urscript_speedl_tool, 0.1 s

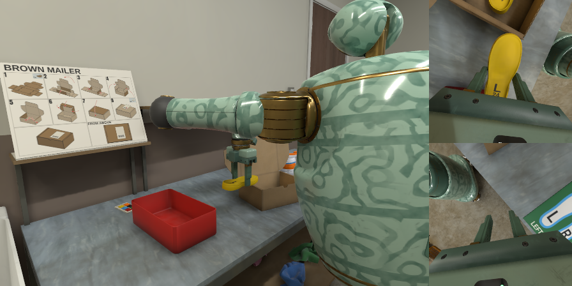R 538 276 1036, -16 99 -5, -24 1 97, 36. L 90 291 872, 0 100 0, 61 0 -79, 55. Base. Camera 422, 0 17 99, 100 2 0

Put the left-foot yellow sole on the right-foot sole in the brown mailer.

speedl(in_tool([0.000, 0.000, 0.000, 0.00, 0.00, 0.00]), a=5) # right
rq_move(172) # right
speedl(in_tool([0.312, -0.048, 0.022, 0.00, 0.02, 0.33]), a=5) # left
rq_move(140) # left
set_base([0.000, 0.000, 0.00])
